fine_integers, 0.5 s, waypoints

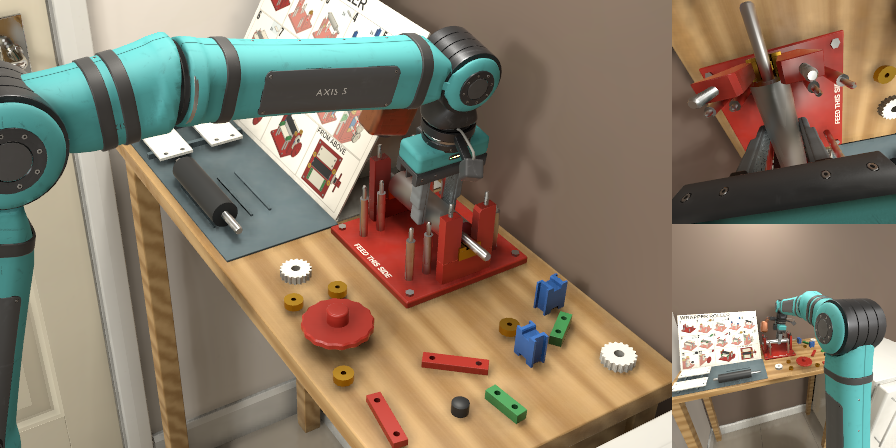R 752 -58 69, 1 14 -99, -99 11 0, 39. Base. Camera -31 -902 837, 49 66 -57, 81 -59 0
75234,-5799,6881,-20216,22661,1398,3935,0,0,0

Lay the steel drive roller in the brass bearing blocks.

75246,-5758,6647,-20212,22654,1419,5435,2,-17,0
